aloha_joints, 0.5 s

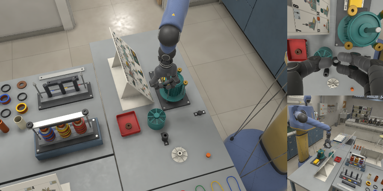R joints 101 43 -121 108 -66 2 -26, 716 -271 226, -2 0 -100, -100 1 2, 9, tips 0 -18 159, 15 14 160, -15 14 160. Torso joints 891. Base. Camera 1033 484 1357, -15 -54 -83, -96 27 0
[1.767, 0.745, -2.106, 1.879, -1.155, 0.027, -0.462, 0.06, 0.000, -0.018, 0.159, 0.015, 0.014, 0.160, -0.015, 0.014, 0.160, 0.891, 0.000, 0.000, 0.000]

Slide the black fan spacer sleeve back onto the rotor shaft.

[1.847, 0.923, -2.139, 2.055, -1.208, 0.009, -0.479, 0.04, 0.000, -0.017, 0.158, 0.015, 0.013, 0.159, -0.015, 0.014, 0.159, 0.893, 0.000, 0.000, 0.001]
